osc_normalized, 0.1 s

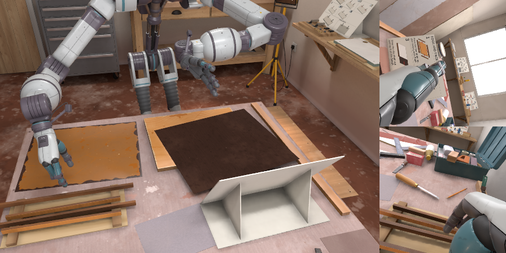R 738 -596 881, 7 27 -96, 95 -31 -2, 54, tips 22 4 153, 21 103 154, 8 54 93. L 661 -108 1142, 65 -74 16, -74 -58 34, 35, tips 72 -128 92, 37 -177 119, 6 -189 126. Base. Camera 1673 -551 1678, -74 34 -57, 40 91 2

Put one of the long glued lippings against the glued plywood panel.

[0.016, -0.002, -0.041, 0.000, 0.000, 0.000, 0.33, -0.003, 0.022, 0.000, 0.000, -0.022, 0.000, 0.000, 0.000, 0.000, 0.000, 0.000, 0.000, 0.000, 0.000, 0.000, 0.41, 0.000, 0.000, 0.000, 0.000, 0.000, 0.000, 0.000, 0.000, 0.000, 0.000, 0.000, 0.000]
